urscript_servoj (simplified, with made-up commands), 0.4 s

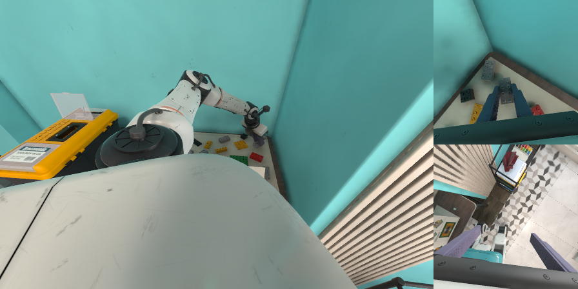R joints 133 39 -97 110 -51 98 -108, 343 -144 419, 0 0 -100, 0 -100 0, 128. L joints 87 73 -123 60 -75 31 5, 513 672 57, 44 17 -88, 35 -94 -1, 30. Torso joints 378. Base. Head 73 40. Camera 94 81 607, 22 74 -64, 96 -29 0
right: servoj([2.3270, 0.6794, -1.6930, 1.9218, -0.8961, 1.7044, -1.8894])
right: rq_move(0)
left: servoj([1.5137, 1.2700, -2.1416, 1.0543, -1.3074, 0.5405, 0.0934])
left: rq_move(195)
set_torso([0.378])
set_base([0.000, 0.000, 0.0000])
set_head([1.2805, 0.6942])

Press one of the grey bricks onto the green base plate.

left: servoj([1.5094, 1.5899, -2.0401, 1.3372, -1.1304, 0.6178, -0.5815])
left: rq_move(255)
